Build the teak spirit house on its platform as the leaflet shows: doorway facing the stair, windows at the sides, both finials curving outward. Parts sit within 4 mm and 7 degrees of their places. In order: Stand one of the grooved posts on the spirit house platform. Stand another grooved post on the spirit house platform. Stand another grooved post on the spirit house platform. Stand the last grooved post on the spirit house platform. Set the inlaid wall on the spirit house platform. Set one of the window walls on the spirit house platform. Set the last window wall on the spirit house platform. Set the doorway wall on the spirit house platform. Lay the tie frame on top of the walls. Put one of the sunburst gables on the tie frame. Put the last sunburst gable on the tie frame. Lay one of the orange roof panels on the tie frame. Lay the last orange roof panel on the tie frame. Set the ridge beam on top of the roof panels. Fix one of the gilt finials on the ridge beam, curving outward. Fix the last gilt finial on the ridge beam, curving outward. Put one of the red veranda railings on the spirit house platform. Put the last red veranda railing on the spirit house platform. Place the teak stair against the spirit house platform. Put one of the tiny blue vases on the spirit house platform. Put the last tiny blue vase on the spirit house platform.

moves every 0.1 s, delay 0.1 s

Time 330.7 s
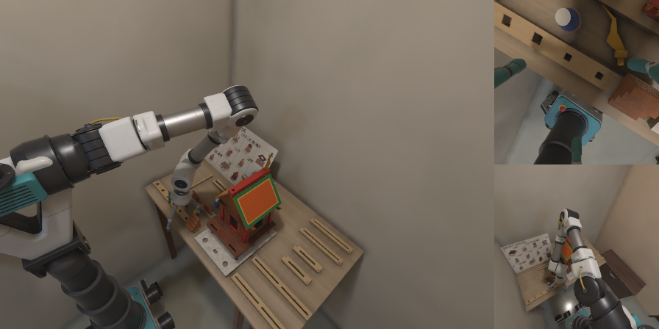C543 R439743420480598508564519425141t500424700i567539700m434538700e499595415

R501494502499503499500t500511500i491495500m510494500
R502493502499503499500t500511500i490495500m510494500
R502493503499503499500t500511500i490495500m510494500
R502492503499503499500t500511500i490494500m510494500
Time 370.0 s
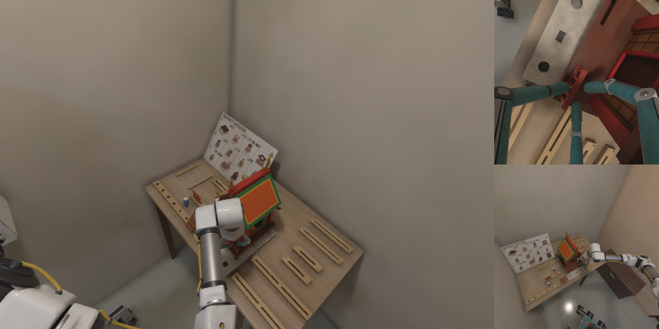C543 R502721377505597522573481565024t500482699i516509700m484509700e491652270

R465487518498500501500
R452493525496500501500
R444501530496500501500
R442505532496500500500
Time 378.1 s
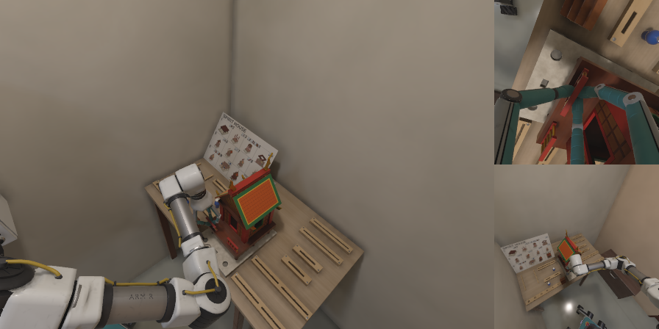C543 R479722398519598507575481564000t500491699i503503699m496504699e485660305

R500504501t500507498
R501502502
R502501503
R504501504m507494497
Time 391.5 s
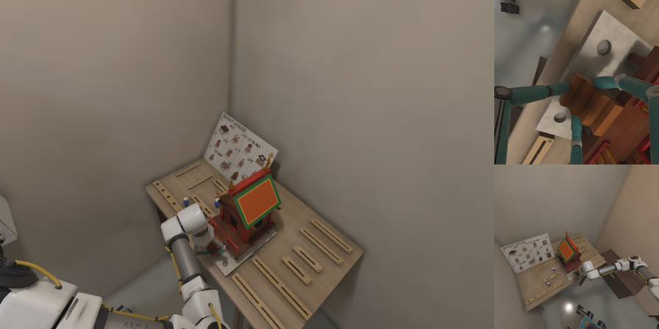C543 R481742379516598515572479566042t500482698i528516699m472516699e489657280

hold
R499499500
Rt500507498i483495496m517495496
hold
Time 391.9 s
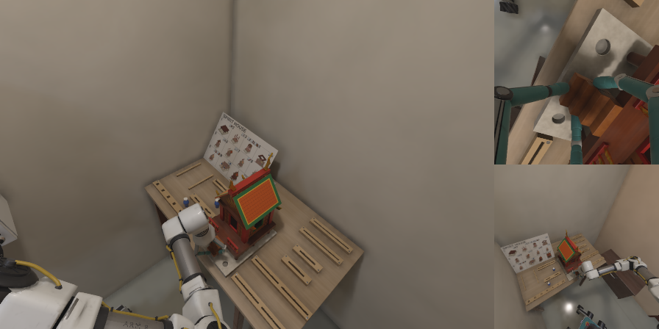C543 R481742379516598515572479566042t500482698i528516699m472516699e489657280

hold
hold
R499501500
R499503500500499500500
R498504500
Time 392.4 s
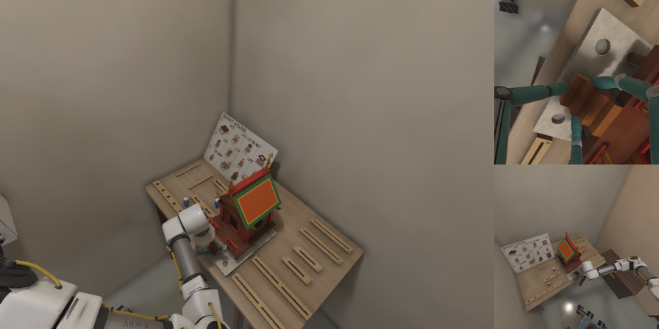C543 R481743379516598515572479566042t500482698i527516699m472516699e489658281

R498505500
R499505500
R499505499
R499505499
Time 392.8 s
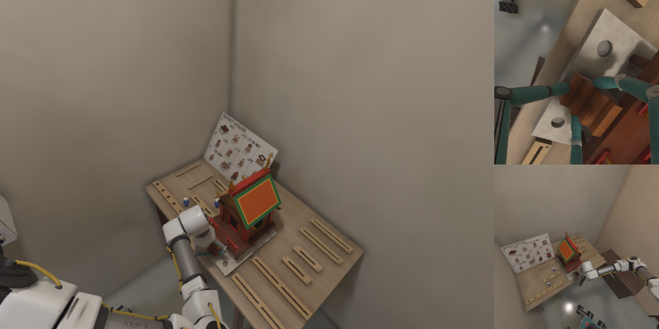C543 R481745379515598515572479566042t500482698i527516699m472516699e488658281

R499505499
Rt500506499m517496496
hold
hold
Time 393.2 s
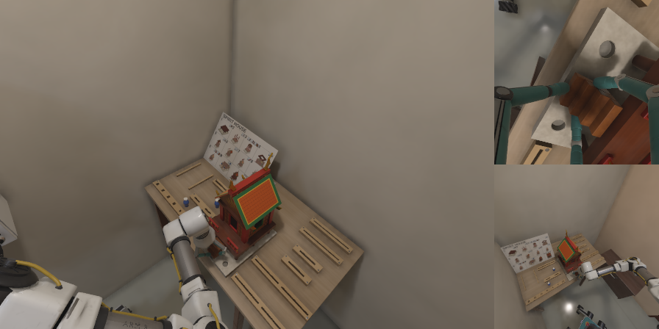C543 R481746379516598515572479566042t500482699i527516699m472516699e488659281

R499500500t500503499i492497498m509498498
Rt500500499i500500501m500499500
R499500500t500499500i501501500m499500500
Rt500498500i501501500m499501500
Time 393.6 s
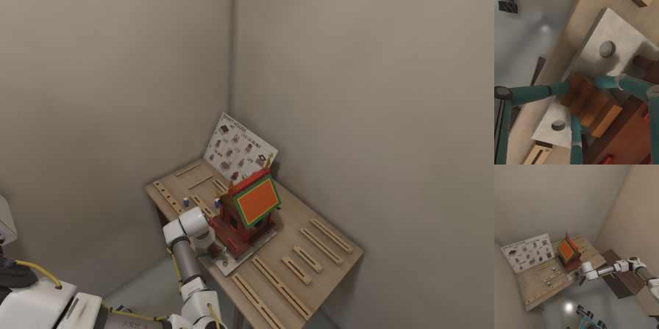C543 R481746379516598515572479566045t500481699i529516700m470516699e488659281

Rt500498500i501501499m499502500
Rt500497500i502502500m498502500
Rt500487500i507504500m493505500
Rt500482500i509505500m491505500
Rt500485500i506503500m494504500
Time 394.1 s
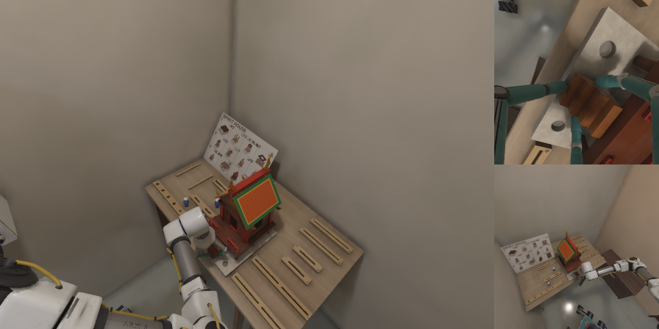C543 R481746379515598515572479566063t500468699i535520699m464521699e488659281

Ri501501500m499501500
R498494499i498499500m502499500
R497485497i497498500m504498500
R496478496
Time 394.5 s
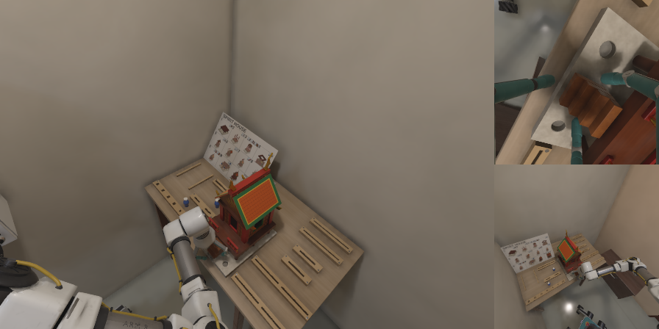C543 R481746379515598515572479567070t500461699i536521699m463522699e488659280

R495475496
R495480497m501499500
R497487498
hold
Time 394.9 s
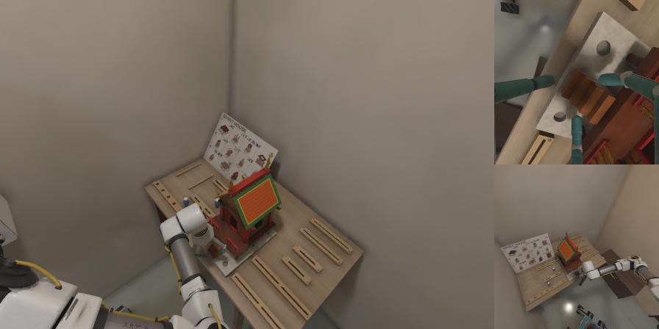C543 R480739378516598515571478567067t500461699i535520699m465520699e490656279

hold
hold
R490491505498494499500t500502500i498499500m502499500
R480484510496488498500t500507500i493496500m507496500
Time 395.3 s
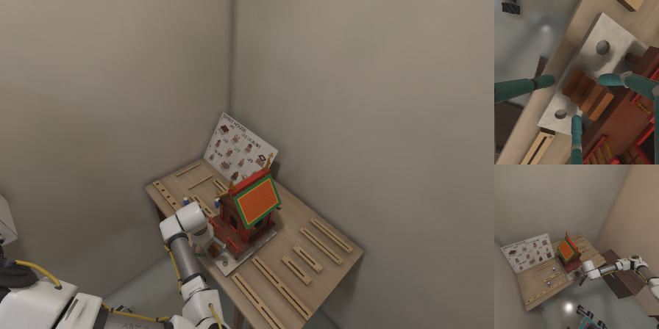C543 R480738378515598514571479568066t500461699i534520699m466520699e490656280

R465480520492479497500t500500501i499499500m502499500e497505536
R454481527489472496500t500505500i493496499m507496499e491508552
R449482537487465495500t500501500i498499500m502499500
R452483544486461495500t500505500i496498500m504498500
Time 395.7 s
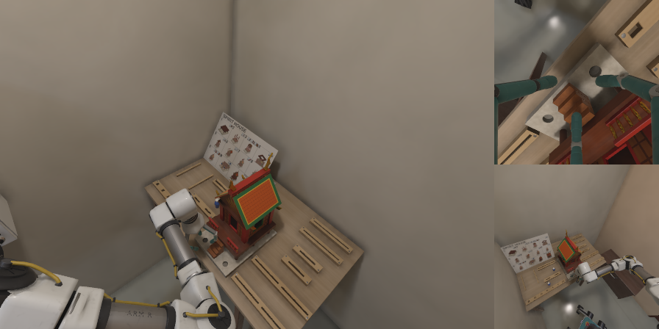C543 R467732387516598509548485587052t500467699i528516699m472516699e487659295

R463485552486459495500t500504501i497498501m503498501
R478486559487460495500t500504500
R493488563488461495500t500503499i496498499m504497499
R505490565490463496500t500508498i489494497m510494497
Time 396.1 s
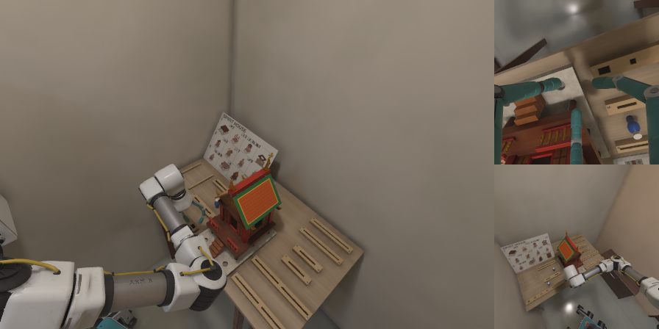C543 R459728405519598501503499600044t500471699i525514699m475514700e481658320

R515492563491464497500t500501500i499500500m500501500
R522495562491464497500t500499501m497502501
R528498560490463498500i506503502
R532503557490463498500
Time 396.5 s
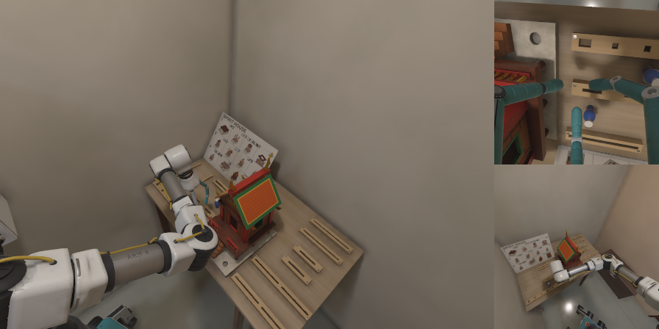C543 R466727426522598497462511592043t500472699i524514699m476514699e474650339

R535509553490463499500
R534516547491466499500
R526521532494475499500
R515523517
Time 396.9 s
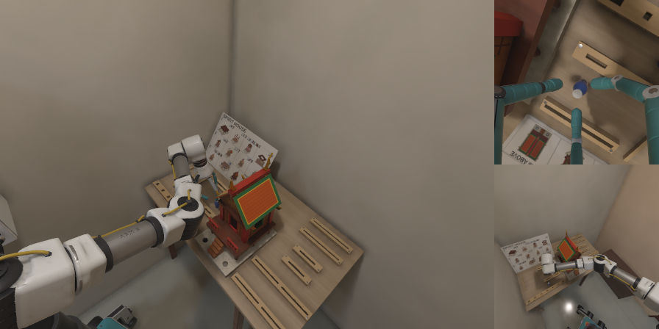C543 R478731442523597494431520569044t500472700i525514700m475514699e462644355

R506517506500494499500
R501509500
hold
hold
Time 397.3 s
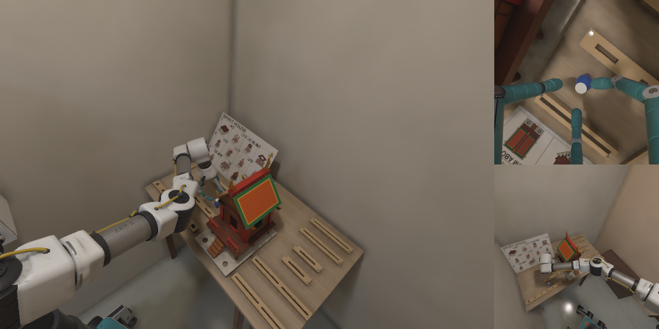C543 R480736443524597495427521565044t500472700i525514700m475514699e459645357

hold
R498507499
R498514499
R497521499
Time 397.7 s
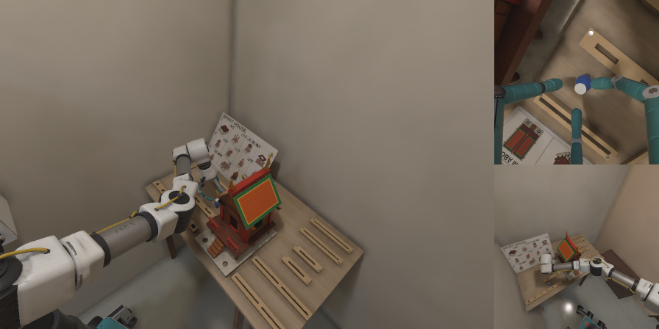C543 R480738443524597495427521565044t500472700i525514700m475514699e458646357

R498523499e484506507
R498522499
R499518499
R499511499
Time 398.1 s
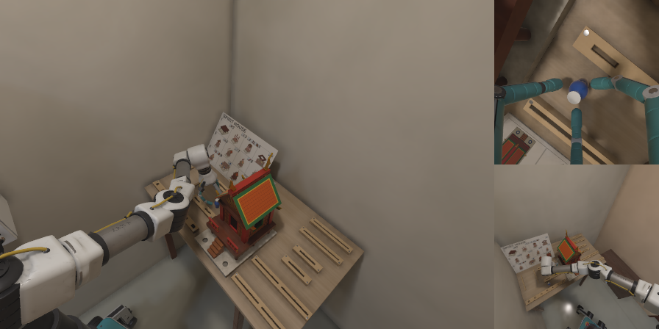C543 R480746443524597495427521565044t500472700i525514700m475514699e453648359

R498505499
hold
hold
R499499498
hold
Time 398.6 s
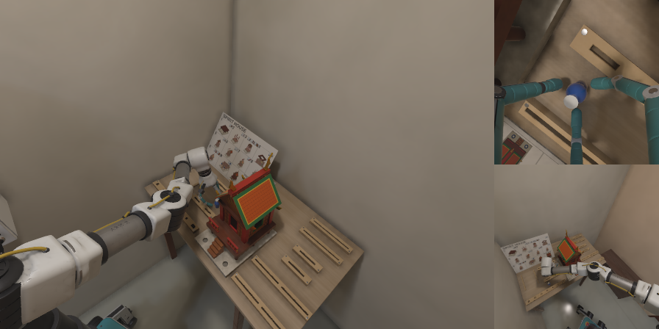C543 R480748443524597495427521565044t500472700i525514700m475514699e452649359

hold
hold
R498498498
hold
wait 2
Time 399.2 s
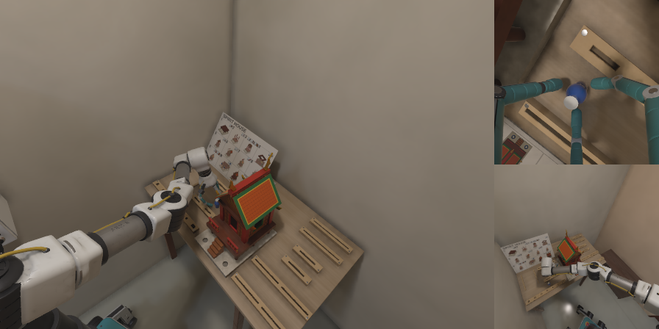C543 R480748443524597495427521565044t500472700i525514700m475514699e453649359

Rt500505500i495498500m504498500
hold
Rt500505500i495498500m504498500
Rt500505500i495497500m504498500
Rt500505500i496497500m504498500
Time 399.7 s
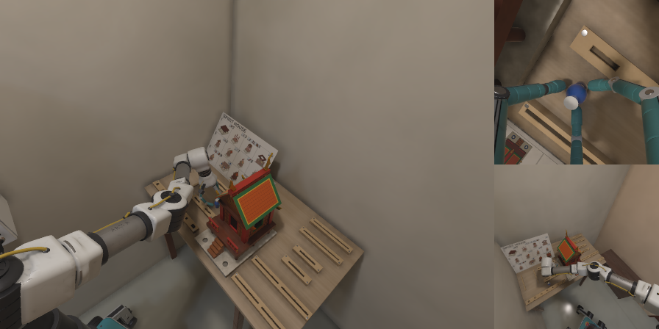C543 R480748443524597495427521565032t500478700i519511700m480512699e453649359

Rt500505500i496497500m504498500
Rt500501500i495497500m504498500
Rt500502499i497498499m502498499
Rt500507498i492495497m507495498
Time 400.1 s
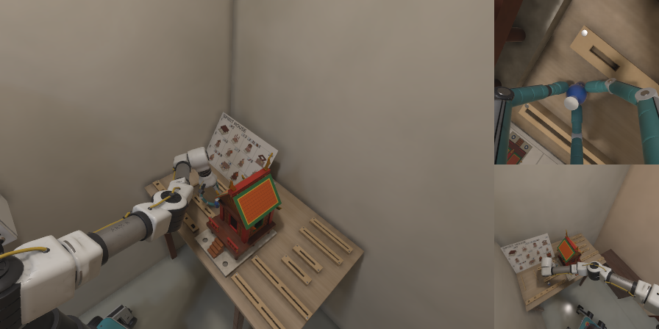C543 R480748443524597495427521565027t500481700i516509700m482510700e453649359

Rt500510497i489494496m510494496
R499494498i490494496
R500486496m511494496
R497476491500499500500t500508498
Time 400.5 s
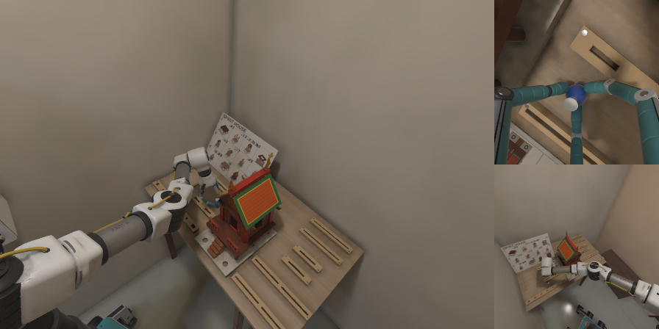C543 R480747443524597495427521565024t500482699i515509699m483510699e454649358

R488467482499496500500
R477462473499494500500
R466460467499492499500
R460465460499491500500e537495470
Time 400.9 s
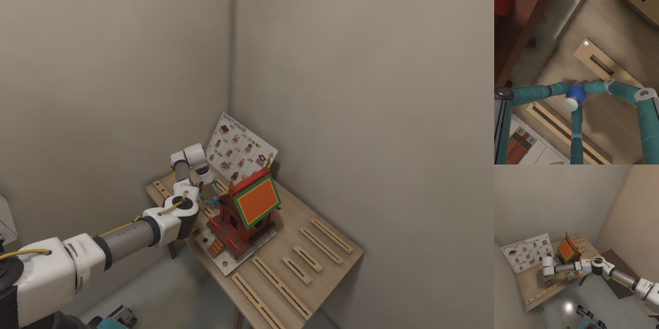C543 R476737438524597496425521562024t500482699i515509699m483510699e467647349

R459473453499490500500
R464484445499489502500
R471496439499489503500
R485504435499489503500
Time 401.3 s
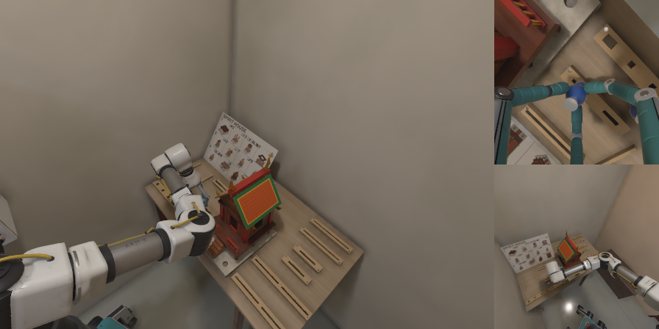C543 R463729423525597499418521553024t500482699i515509699m483510699e478648336

R501509435499487502500
R519512440500486501500
R532514447500485499500
R534518460500488498500e523491454
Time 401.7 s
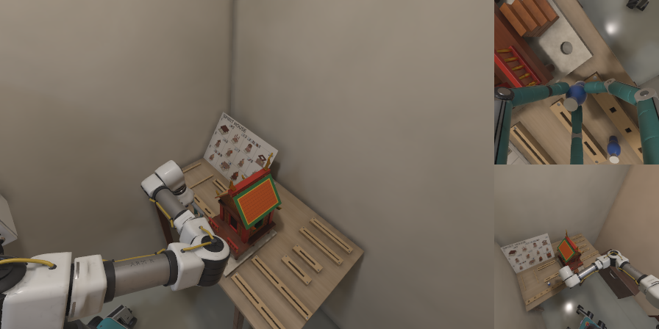C543 R465733400523597504410520538024t500482699i515509699m483510699e488648317

R524523475499492498500
R512521488
R503514496
hold
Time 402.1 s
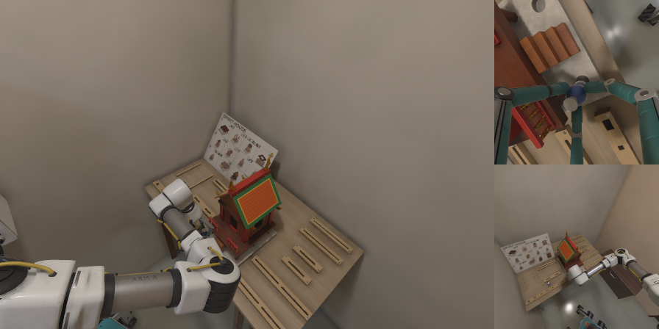C543 R471739394524597505407521531024t500482699i515509699m483510699e491647310

hold
hold
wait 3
R499499501
hold
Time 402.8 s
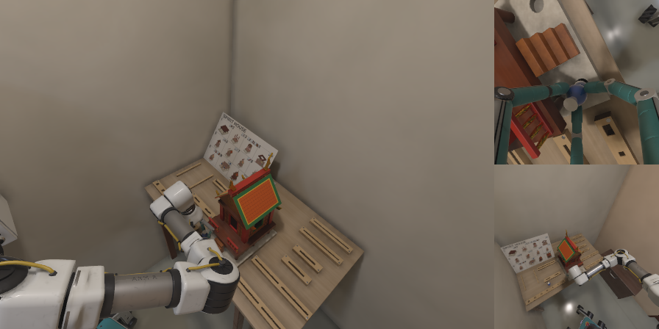C543 R471740394524597505407522531024t500482699i515509699m483510699e491648310

hold
Ri490495497m510493497
hold
hold
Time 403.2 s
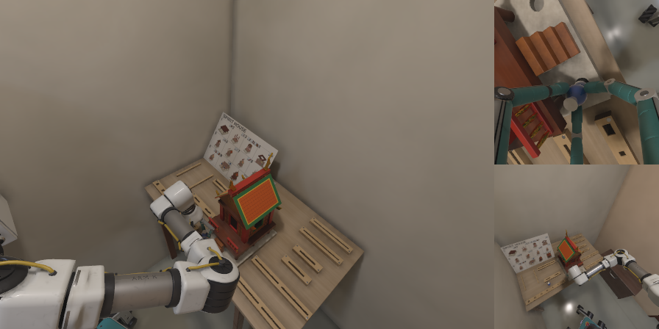C543 R471740394524597505407522531024t500482699i515509699m483510699e491648310

R499499499502500500500
R499502498503500501500
R498504497504500501500
R498505497504499501500
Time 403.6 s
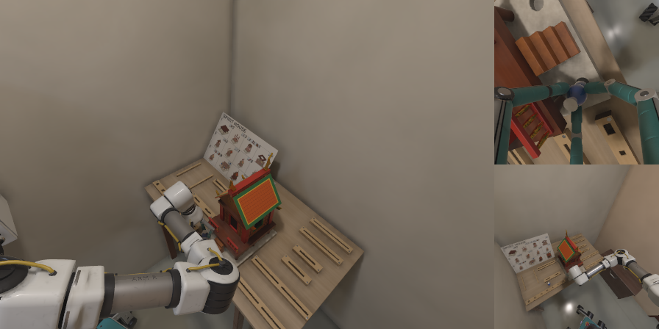C543 R471741394524597507407520532024t500482699i515510699m482510699e491648309

R498506497
R499506498
R499506499
R499506500
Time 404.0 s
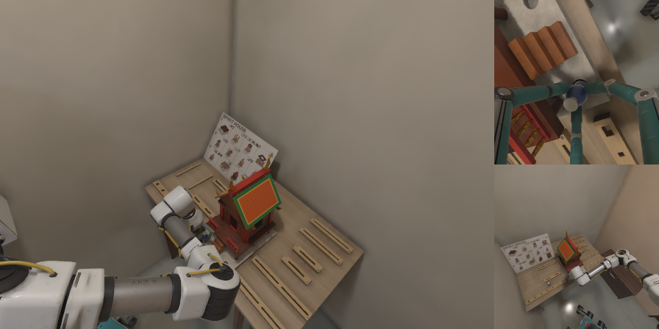C543 R471743394523597509407519532024t500482699i515510699m482510699e491649307

R498506500t500507498i491494497m511493496
R498506499
R499505499
hold
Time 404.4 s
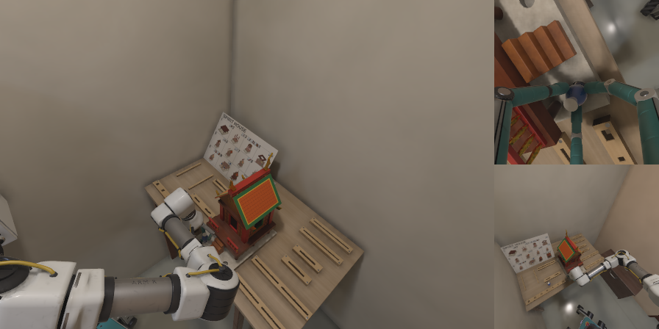C543 R471745394523597509407519531024t500482699i515509699m483510699e490650307

hold
R499499499
hold
hold
hold
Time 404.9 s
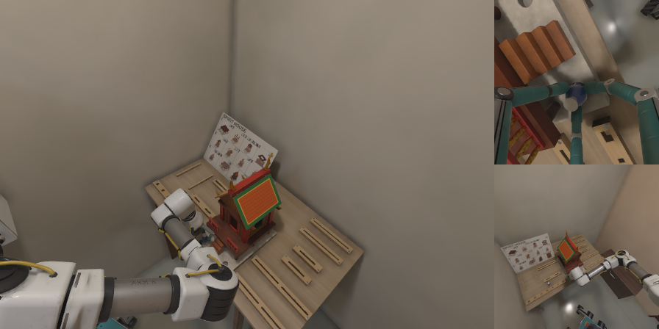C543 R471746394523597510407519531024t500482699i515509699m483510699e490650307

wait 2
Rt500505499i495497498m506496498
Rt500501500i499499500m501499500
Rt500499500i501500500m499500500
Rt500498500i501501500m499501500
Rt500498500i502501500m498501500
Rt500497500i502501500m498501500
Rt500495500i505503500m496502500
Rm497502500
Rm499501500
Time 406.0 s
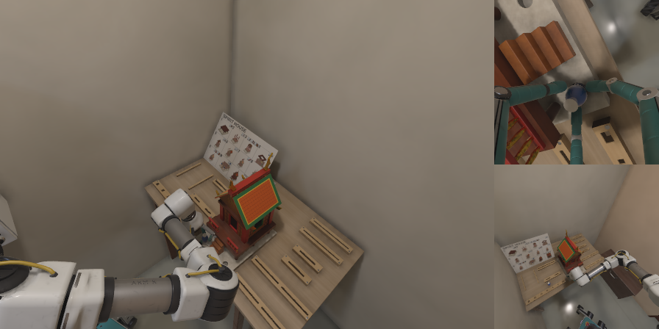C543 R471746393523597509407519531035t500476700i520512700m478512700e490650307

hold
R499494500
R499485500
R499476500
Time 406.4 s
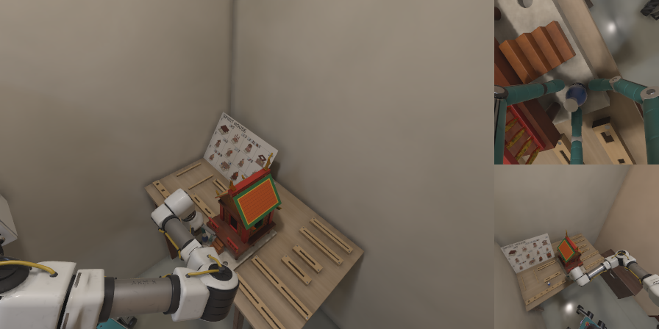C543 R471745394523597509407519531038t500475700i522513700m478513700e491649307

R499472499
R498474499
hold
R499491500
